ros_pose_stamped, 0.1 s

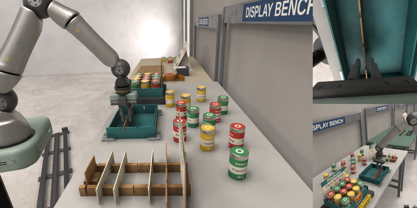R 497 19 58, 0 0 -100, 97 -26 0, 22. Base. Camera 467 -835 449, 18 91 -36, 98 -21 -5
pose: {position: {x: 0.4971, y: 0.0193, z: 0.0578}, orientation: {x: 0.793, y: 0.609, z: 0.002, w: 0.001}}
gripper: {position: 0.0217}
base: {forward: 0.0000, left: 0.0000, turn_left: 0.000}

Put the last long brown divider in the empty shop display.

pose: {position: {x: 0.4993, y: 0.0155, z: 0.0898}, orientation: {x: 0.793, y: 0.609, z: -0.001, w: 0.004}}
